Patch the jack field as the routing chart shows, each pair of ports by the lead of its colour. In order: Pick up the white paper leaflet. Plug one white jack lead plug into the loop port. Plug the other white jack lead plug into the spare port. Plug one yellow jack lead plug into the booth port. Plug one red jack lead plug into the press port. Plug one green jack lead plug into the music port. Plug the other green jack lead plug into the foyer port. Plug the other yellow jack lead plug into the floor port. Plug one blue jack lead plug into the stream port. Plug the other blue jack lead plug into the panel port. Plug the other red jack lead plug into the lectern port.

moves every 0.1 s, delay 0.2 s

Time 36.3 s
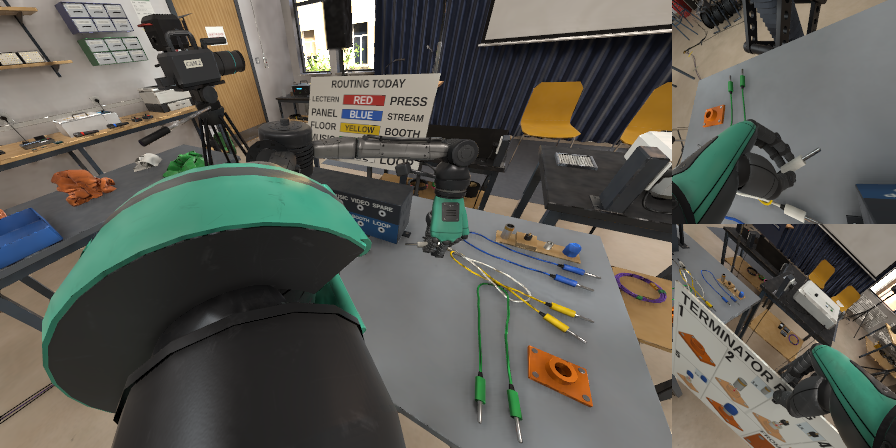C539 R655529204493600497541505591000t516540625i521553626m506551623r487548621l473548608e577503153 L549601353495594534498466594009t514466625i524441625m506441625r490458556l478458551e472538357 E569537

L491492495501462501500
Rm499492496r501497499 L492493495501462501500
L492493496501462501500
L492493496501462501500
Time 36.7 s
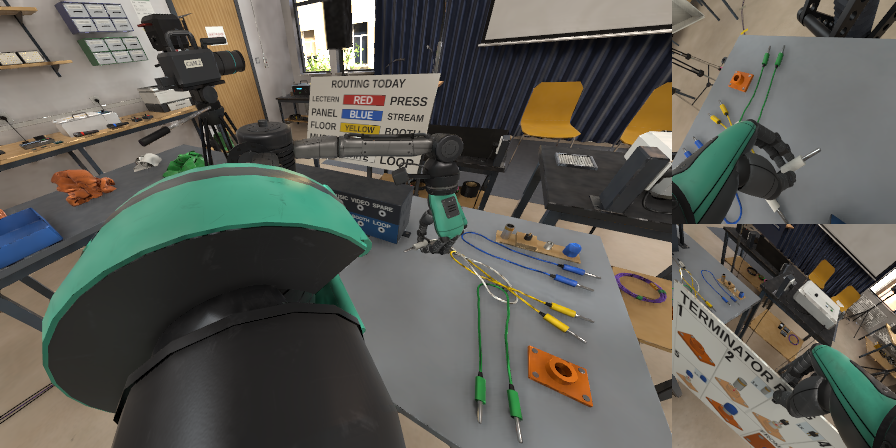C539 R655529204494600497541505591000t516540625i521553626m505551623r487548621l473548608e577503153 L545598351478593528451464580009t514466625i524441625m506441625r490457556l478458551e463538356 E569537

L491493497501462501500
L490494497501463501500
L490495498501463502500
Re500500500 L490495498501462502500e484503494
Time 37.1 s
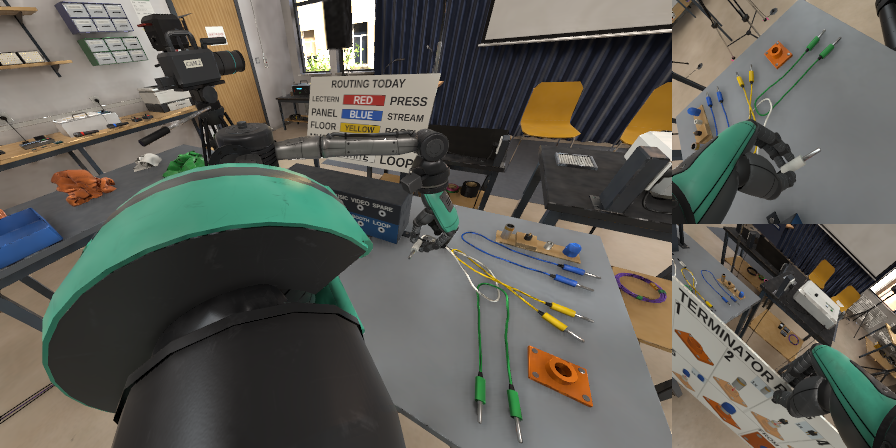C539 R655529204494600497541505591000t515540625i521553626m504551623r488548622l473548608e577503153 L541595349466593514418463544009t514466625i524441625m506441625r490457556l478458551e455537354 E569537

L489496499501462502500
L489496500500462502500
L487498501500462502500
L488497501500463502500
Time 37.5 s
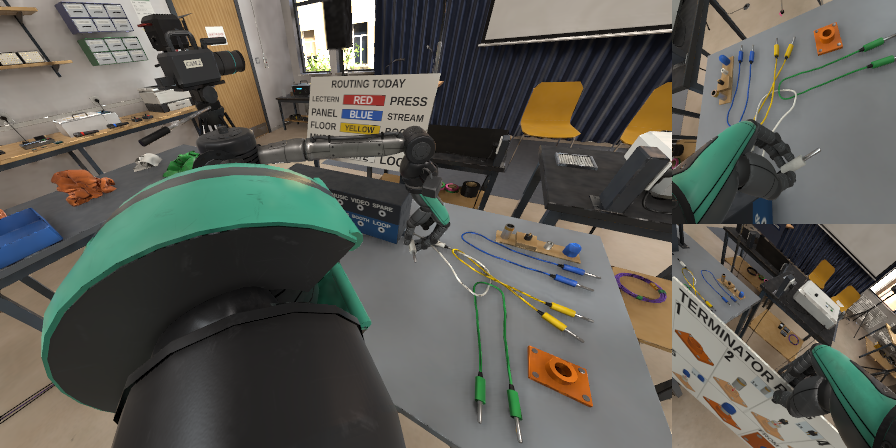C539 R655529204494600497541505591000t515540625i521553626m504551623r488548622l473548608e577503153 L537594348461592495408460496009t514466625i524441625m506441625r490457556l478458551e449538351 E569537

Rm501491495 L487498501499463502500
L487499502499462502500
L486500503499462502500e487502493
L485501504499462502500e489503493
